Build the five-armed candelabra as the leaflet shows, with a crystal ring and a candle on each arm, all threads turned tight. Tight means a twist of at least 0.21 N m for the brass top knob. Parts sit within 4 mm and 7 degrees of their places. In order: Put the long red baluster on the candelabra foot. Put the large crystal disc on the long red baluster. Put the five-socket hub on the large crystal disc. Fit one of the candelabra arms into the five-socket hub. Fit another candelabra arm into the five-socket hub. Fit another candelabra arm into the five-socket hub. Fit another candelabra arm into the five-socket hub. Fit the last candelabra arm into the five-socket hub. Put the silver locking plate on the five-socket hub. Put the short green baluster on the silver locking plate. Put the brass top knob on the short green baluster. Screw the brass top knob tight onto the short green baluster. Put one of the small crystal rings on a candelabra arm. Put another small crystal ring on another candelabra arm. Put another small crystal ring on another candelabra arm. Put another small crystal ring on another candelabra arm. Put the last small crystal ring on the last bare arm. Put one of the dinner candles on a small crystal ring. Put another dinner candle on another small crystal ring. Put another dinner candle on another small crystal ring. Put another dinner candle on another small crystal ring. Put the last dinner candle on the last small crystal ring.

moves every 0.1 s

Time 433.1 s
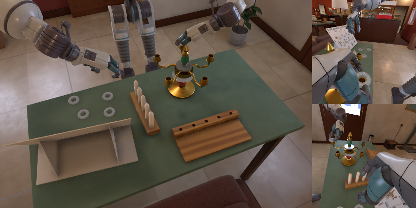C552 R450668428506594534598500482053t522521653i534594655m509595655e333578470 L535683497453580537571509570030t525476636i524408637m508444578e639600579

L500502500499500501500
hold
hold
L500501500
L500503500499500500500
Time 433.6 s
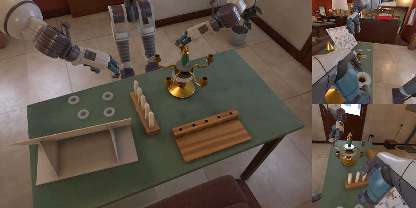C552 R450668428506594534598500482053t522521653i534594655m509595655e333578470 L535684497453580536571510570030t525476636i524408637m508444578e639601580

L500505500
L500505500
L500503500
hold
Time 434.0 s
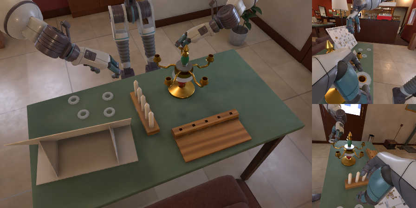C552 R450669428506594534598500482053t522521653i534594655m509595655e333578470 L535686497453581536571511570030t525476636i524408637m508444578e639602580

hold
L500504500
L500509499
L500511499
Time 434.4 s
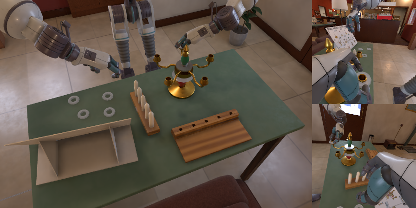C552 R450669428506594534598500482053t522521653i534594655m509595655e333578470 L535688497453581536571511570030t525476636i524408637m508444578e638603579

L501509499
L501505500
hold
hold
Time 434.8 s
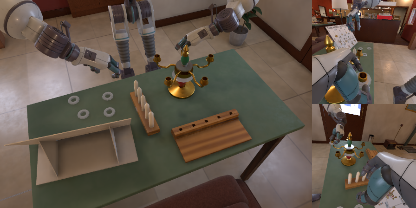C552 R450668428506594534598500482053t522521653i534594655m509595655e333578470 L535690497453581536571511570030t525476636i524408637m508444578e638604578

Ri499502500m500499499
Rt499492501i497511501m499488494
Rt499480501i494520501m498472476
Rt500471499i491527499m499465454
